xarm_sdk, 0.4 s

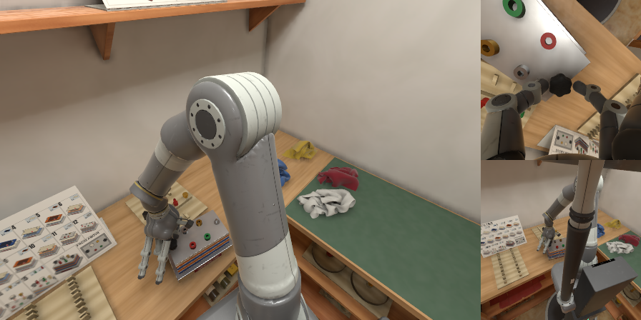R 441 112 1015, -4 4 -100, -66 75 5, 41, tips 0 -33 176, 30 125 157, 0 31 178, -30 124 157. Base. Head -35 41. Camera 9 109 1718, 62 -43 -66, -57 -82 0
arm.set_servo_cartesian([441.1, 111.7, 1014.6, 176.9, -0.1, -138.3])
arm.set_gripper_position(228)
arm.move_thumb(0.0, -33.1, 176.0)
arm.move_index(30.3, 124.6, 156.9)
arm.move_middle(0.0, 31.1, 178.1)
arm.move_ring(-30.3, 124.5, 157.2)
base.move(0.0, 0.0, 0.0)
head.move(-34.6, 41.3)

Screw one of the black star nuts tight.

arm.set_servo_cartesian([441.2, 112.0, 1014.8, 176.9, -0.1, -138.5])
arm.set_gripper_position(97)
arm.move_thumb(0.0, -18.8, 171.6)
arm.move_index(30.3, 119.1, 161.4)
arm.move_middle(0.0, 10.2, 171.7)
arm.move_ring(-30.3, 120.5, 160.8)
